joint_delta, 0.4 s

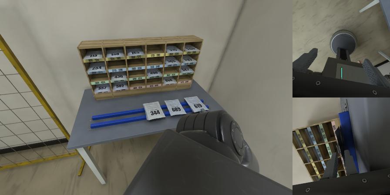R joints -41 11 65 86 -10 24 128, 97 -778 799, 72 -69 1, 1 0 -100, 17. L joints 162 20 -100 114 -72 68 -170, 300 119 1289, 0 0 -100, 0 -100 0, 110. Torso joints 694. Base. Head -57 39. Camera 98 -72 1401, 43 -65 -63, -83 -55 0

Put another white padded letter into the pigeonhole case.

R500500500499500500500483 B500500500
